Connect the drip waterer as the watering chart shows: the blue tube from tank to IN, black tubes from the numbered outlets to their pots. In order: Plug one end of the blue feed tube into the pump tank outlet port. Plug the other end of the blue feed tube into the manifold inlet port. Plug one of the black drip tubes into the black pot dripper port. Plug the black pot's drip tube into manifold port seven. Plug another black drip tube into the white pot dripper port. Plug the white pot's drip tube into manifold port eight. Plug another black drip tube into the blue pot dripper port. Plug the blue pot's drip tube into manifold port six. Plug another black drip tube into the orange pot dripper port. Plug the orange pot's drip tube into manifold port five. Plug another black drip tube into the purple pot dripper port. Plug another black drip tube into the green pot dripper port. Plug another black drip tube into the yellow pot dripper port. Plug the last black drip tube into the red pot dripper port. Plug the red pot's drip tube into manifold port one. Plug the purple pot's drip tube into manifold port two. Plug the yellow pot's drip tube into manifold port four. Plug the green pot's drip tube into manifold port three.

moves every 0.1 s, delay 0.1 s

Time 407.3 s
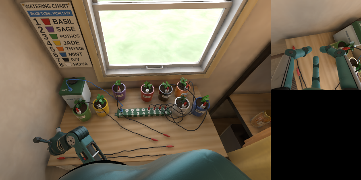C552 R404672306447573543565503576028t500478652i519511653m481511653e488649247 E460552

R498517487472512512500
R498519487472512511500
R499521487471511511500
R500526488471512510500
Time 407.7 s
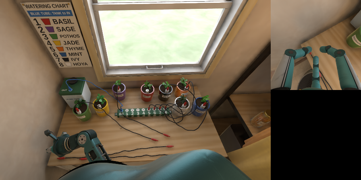C552 R403679300439576521573543553028t500478652i519511653m481511653e490649244 E460552

R500531488472512508500
R501538488475511506500
R502541490480510504500
R500538493487508502500
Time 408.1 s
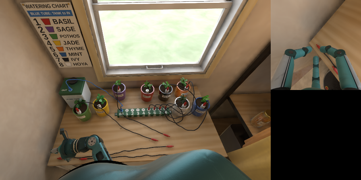C552 R402692294432573502572567518028t500478652i519511653m481511653e492649243 E460552

R498532496493505500500
R497522498
R498514500
hold
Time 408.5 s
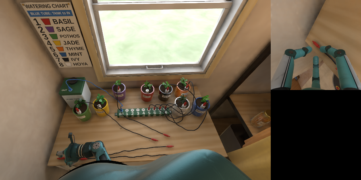C552 R402706292431572497572569503028t500478652i519511653m481511653e490649245 E460552

R499502500
hold
hold
hold
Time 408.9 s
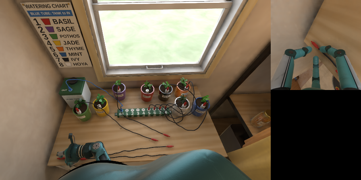C552 R402707292431572498572569504028t500478652i519511653m481511653e489649246 E460552

R493504500499499500500
R486508500
R482509501499499500500
R483509500499499500500
